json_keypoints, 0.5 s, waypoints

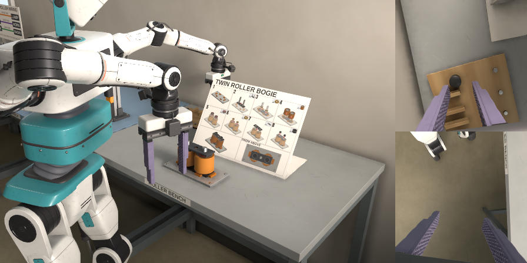R 421 -128 1003, 0 0 -100, 61 79 0, 83. L 316 725 883, 0 -2 -100, -38 -92 2, 44. Base. Camera 779 -967 1519, -29 87 -40, 95 32 1
{"right": {"points": [420.8, -128.2, 1122.9, 389.7, -169.2, 1002.9, 452.4, -87.4, 1003.0]}, "left": {"points": [316.4, 727.1, 1003.0, 303.7, 695.3, 883.6, 328.0, 754.4, 882.4]}, "base": [0.0, 0.0, 0.000]}

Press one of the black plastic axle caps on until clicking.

{"right": {"points": [421.1, -128.3, 1122.7, 389.8, -169.2, 1002.7, 452.5, -87.4, 1002.8]}, "left": {"points": [322.3, 736.9, 983.6, 310.5, 706.7, 863.7, 334.8, 765.8, 863.4]}, "base": [0.0, -0.1, 0.000]}
